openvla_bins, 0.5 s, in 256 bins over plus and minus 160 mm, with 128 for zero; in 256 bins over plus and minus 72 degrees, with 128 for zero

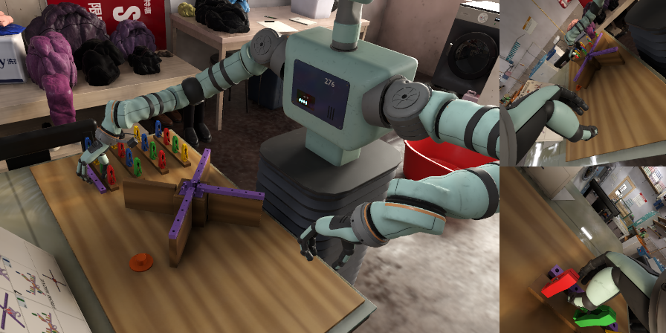R -447 34 1081, -9 82 56, -78 29 -55, 26, tips 13 17 104, 17 55 105, 3 55 105. L 129 158 644, -10 82 56, 85 36 -39, 31, tips 12 -18 104, 18 -61 105, 4 -62 105. Base. Camera 703, 9 -83 -55

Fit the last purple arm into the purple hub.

128 128 128 128 128 128 96 128 130 128 128 128 128 128 127 129 128 128 128 128 128 128 98 128 128 128 128 128 128 128 128 128 128 128 128
